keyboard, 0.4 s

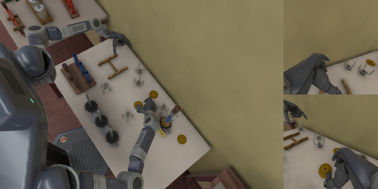R 119 1160 417, -44 84 32, 59 0 81, 25, tips 16 19 106, 16 74 107, 6 43 74, -10 41 66, -21 39 59. L -7 1073 746, 32 82 -47, -83 0 -56, 71, tips 15 12 123, 16 -105 123, 6 -44 76, -10 -40 66, -22 -39 59. Base. Camera 1946, 9 92 38, 99 -10 0

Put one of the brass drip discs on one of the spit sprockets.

R> a9 f15 w6 L> f1 x27 thumb 0 -19 2 index -1 19 1 middle 0 0 -1
